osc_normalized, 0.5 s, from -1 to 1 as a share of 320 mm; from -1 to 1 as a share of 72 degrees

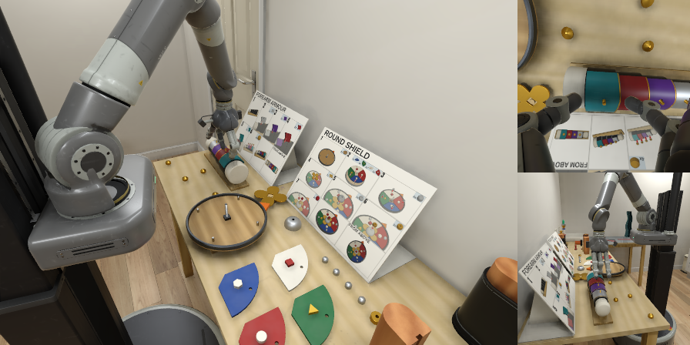R 413 424 140, 1 4 -100, -20 98 3, 62, tips 0 -44 169, 30 124 158, 0 41 171, -30 123 158. Base. Camera 240 -549 657, 25 81 -53, 96 -30 0

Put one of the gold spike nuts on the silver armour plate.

[-0.044, 0.038, -0.011, 0.000, 0.000, 0.056, 0.37, 0.000, 0.026, -0.027, 0.000, 0.005, -0.005, 0.000, -0.032, -0.034, 0.000, 0.003, -0.003, 0.000, 0.000, 0.000]
